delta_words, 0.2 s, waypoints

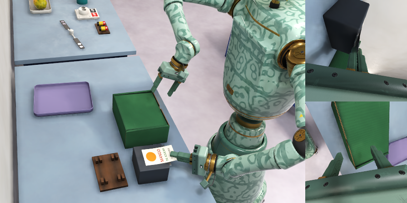R 116 854 1139, -37 92 -11, -88 -39 -27, 70. L 162 938 868, -94 14 32, -16 -99 -4, 0. Base. Camera 1822, 6 62 78, 100 -9 0

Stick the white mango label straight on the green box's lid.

R left 100 up 10 near 20 tipnear 7 ccw 2 tipright 23 close 70 L up 50 cw 1 close 1 B500500500
